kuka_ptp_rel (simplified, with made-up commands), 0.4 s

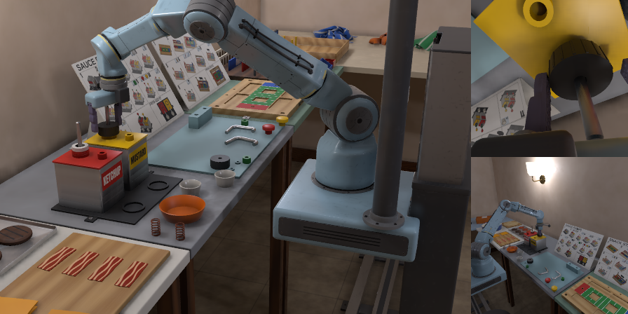R joints -33 50 -46 81 16 77 162, 649 81 156, 0 0 -100, 39 92 0, 63. Torso joints 513. Base. Camera -178 1432 688, 32 -87 -38, -94 -34 -1

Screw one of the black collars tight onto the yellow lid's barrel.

PTP_REL {A1 7.00, A2 -0.82, A3 10.96, A4 -5.61, A5 -8.85, A6 -0.67, A7 -33.75}
